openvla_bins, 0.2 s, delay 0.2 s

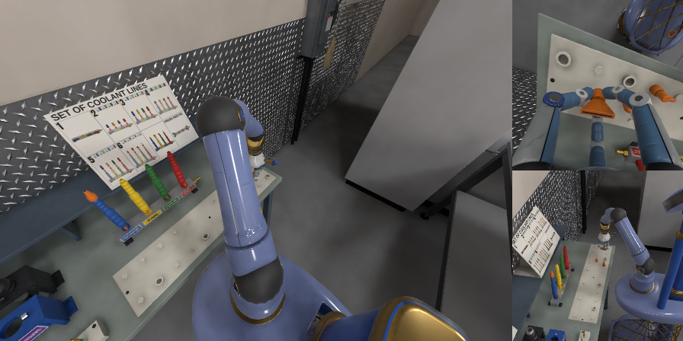R -7 22 879, -1 67 74, -77 47 -44, 16, tips 0 -15 145, 14 9 145, -14 8 145. Base. Camera 729, 0 -67 -74

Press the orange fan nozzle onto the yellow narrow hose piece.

94 125 104 128 132 133 28 128 128 129 129 128 129 127 129 130 128 128 128
